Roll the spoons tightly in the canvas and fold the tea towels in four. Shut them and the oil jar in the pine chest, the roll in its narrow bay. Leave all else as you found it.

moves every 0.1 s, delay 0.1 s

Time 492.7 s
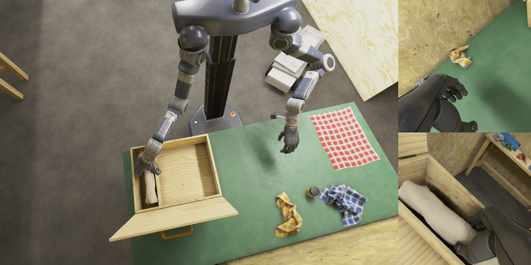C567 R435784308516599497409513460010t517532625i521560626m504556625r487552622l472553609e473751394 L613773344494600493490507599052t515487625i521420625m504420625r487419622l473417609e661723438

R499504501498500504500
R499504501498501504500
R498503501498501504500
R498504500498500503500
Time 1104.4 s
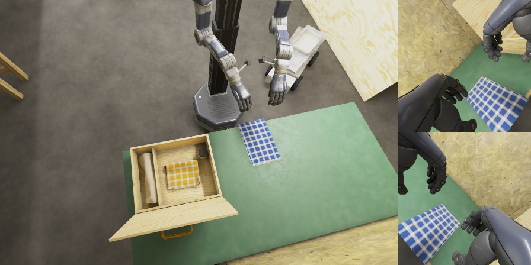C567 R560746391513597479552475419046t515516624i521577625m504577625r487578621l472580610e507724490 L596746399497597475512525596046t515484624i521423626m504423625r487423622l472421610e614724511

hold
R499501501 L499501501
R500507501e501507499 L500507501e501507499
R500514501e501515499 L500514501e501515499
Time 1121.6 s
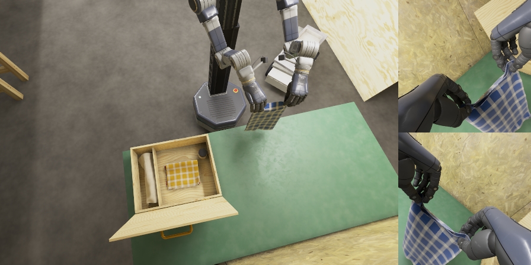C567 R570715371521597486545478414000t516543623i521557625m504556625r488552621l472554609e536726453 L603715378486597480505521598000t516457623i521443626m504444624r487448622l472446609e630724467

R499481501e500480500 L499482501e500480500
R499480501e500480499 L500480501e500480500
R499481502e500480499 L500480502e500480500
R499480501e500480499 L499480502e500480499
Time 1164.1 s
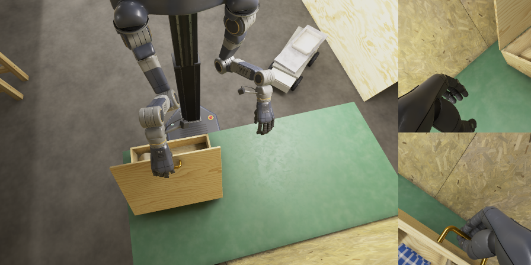C567 R474704296502599489521489403000t514544623i522550624m503547623r487547622l472556609e465713377 L572736354502598482488518598046t514483625i521423626m504422625r487422622l472420609e536730445

R495507519498500500500
R495508519498500499500l500496499
R495508518498500499500
R496507515498500500500
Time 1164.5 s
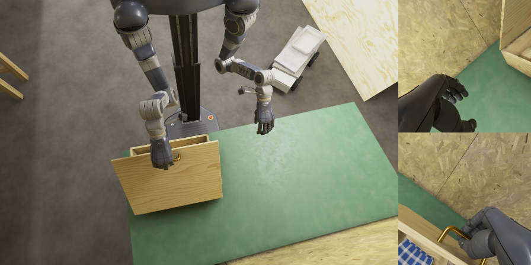C567 R473708303503599487522486403000t514544623i522549624m503547623r487547622l471555610e462718383 L573736354502598482488518598046t514483625i521423626m504422625r487422622l472420609e536730445

R497504511i497481490
R497501506
R498499502500501499500l501496499
hold
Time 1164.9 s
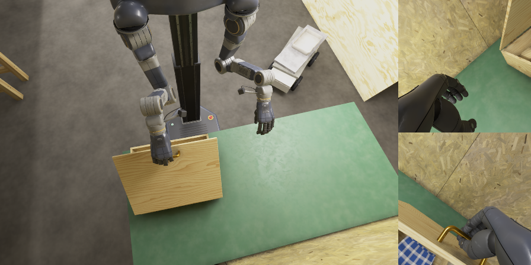C567 R472710306503599485522485404000t514544623i521549624m503547623r487547622l471555610e460721388 L573736354502598482488518598046t514483625i521423626m504422625r487422622l472420609e536730445

hold
R498501505
R497504509499501500500l502496499
R496507513
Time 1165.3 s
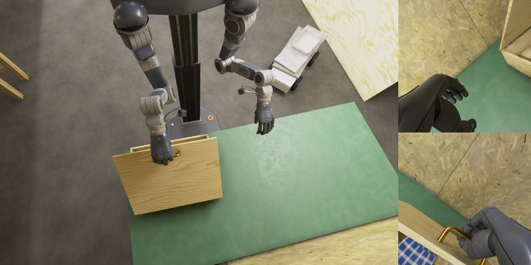C567 R472710307503599485522484404000t514544623i521549624m503547623r487547622l471555610e460722389 L573736354502598482488518598046t514483625i521423626m504422625r487422622l472420609e536730445

R495510517499500499500r500499500
R495512518499500499500l501496499
R495512517
R496512516
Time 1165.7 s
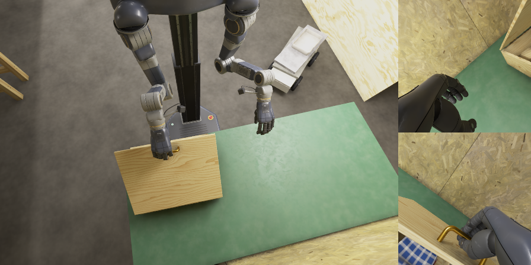C567 R470716315504598483522482404000t514544623i521549624m503547623r487547622l471555610e454727400 L573736354502598482488518598046t514483625i521423626m504422625r487422622l472420609e536730445

R496512516
R495513516t506529484
R496514516
R496514515
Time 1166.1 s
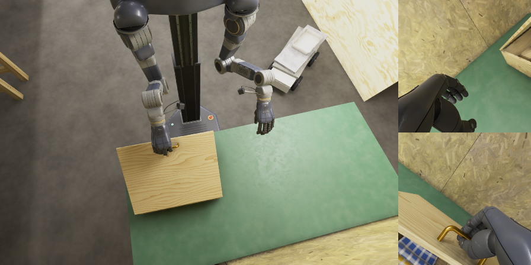C567 R469721320504598483522482404000t514544623i521549624m503547623r487546622l471555610e449729407 L573736354502598482488518598046t514483625i521423626m504422625r487422622l472420609e536730445

R496514515
R496515514r501496498l500497499
R496515513r501497498
R496515513
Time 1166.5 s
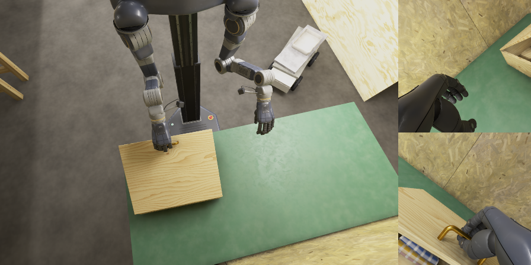C567 R468728326504598483522483404000t514544622i521549624m503547623r488545621l471554610e442730417 L572736354502598482488518598046t514483625i521423626m504422625r487422622l472420609e536730445

R496515513l501497499
R497513510r500499500
R497509507500501500500
R498504505
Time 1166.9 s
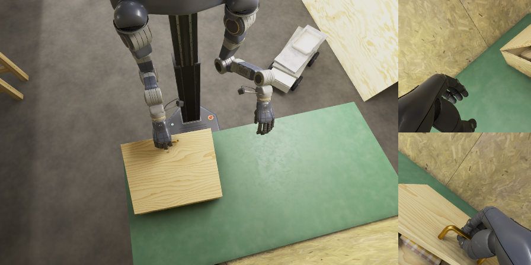C567 R467735331504598483522483404000t514544622i521549624m503547623r488545621l471554610e435730425 L572736354502598482488518598046t514483625i521423626m504422625r487422622l472420609e536730445

Rr500500499
hold
hold
R498502503
R498506505r500500501l502497499
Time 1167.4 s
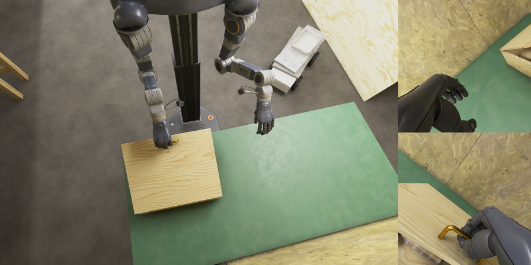C567 R467736331504598483521483404000t514544622i521549624m503547623r488545620l471554610e433729427 L572736354502598482488518598046t514483625i521423626m504422625r487422622l472420609e536730445

R498510507
R498513508
R498515508r501497498l499498500
R498515508
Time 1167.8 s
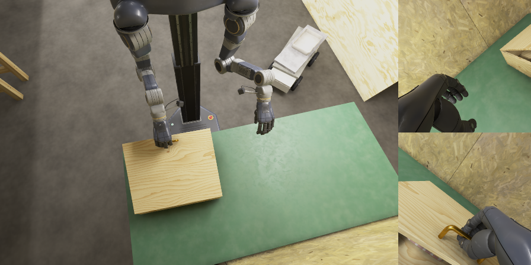C567 R466741334504598483521483404000t514544622i521549624m503547623r487545621l471554610e428728433 L572736354502598482488518598046t514483625i521423626m504422625r487422622l472420609e536730445

R498516508t505528485l500498499
R498516507r501500500l502496499
R498516507r500501501e487495509
R498516506l502497499
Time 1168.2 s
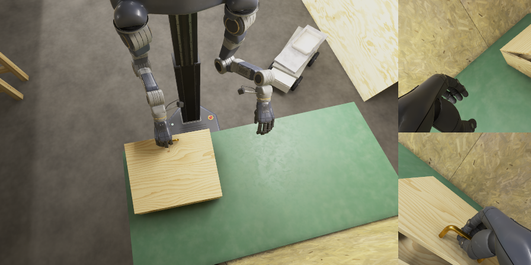C567 R465748337504598483521483404000t514544622i521549624m503547623r489544620l471554610e423726438 L572736354502598482488518598046t514483625i521423626m504422625r487422622l472420609e536730445

R498516506t504528485r500499499l501497499
R498516505r500498499
R498516504
R499516504t506529485i498485493l502496499
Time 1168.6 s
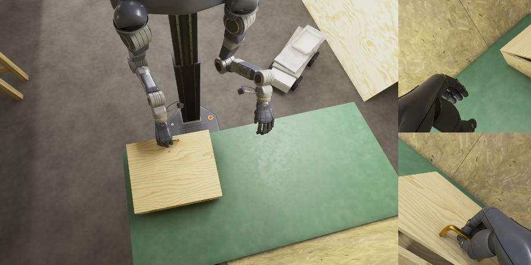C567 R465755339504598483521483404000t513544622i521549624m503547623r488544620l471553610e420724441 L572736354502598482488518598046t514483625i521423626m504422625r487422622l472420609e536730445

R499513503
R499509502i498484492
R499504501
Rl502496498
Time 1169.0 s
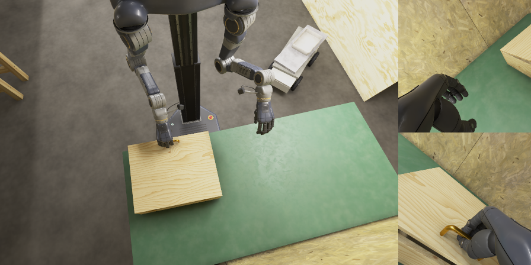C567 R465761341504598483521483404000t514545623i521550625m503547623r488543620l471553610e418723443 L572736354502598482488518598046t514483625i521423626m504422625r487422622l472420609e536730445

Rt506529484
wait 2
R500499499
R500501499
R500501499
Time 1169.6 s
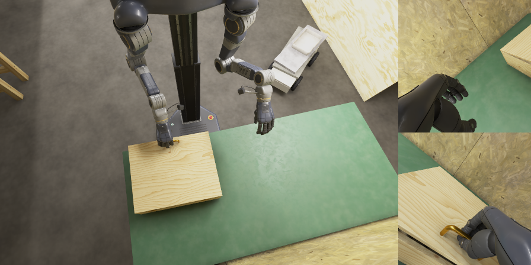C567 R465762341504598483522483404000t514545623i521550625m503547623r488543620l471553610e418723443 L572736354502598482488518598046t514483625i521423626m504422625r487422622l472420609e536730445

R500501499
R500501499
R500502499
R500502498
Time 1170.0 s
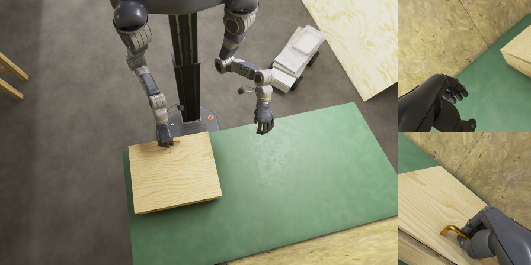C567 R465763341504598483522483404000t514545623i521550625m503547623r488543620l471553610e418722443 L572736354502598482488518598046t514483625i521423626m504422625r487422622l472420609e536730445

R500501498l502497499
R500499500500500500500
R500499499
hold
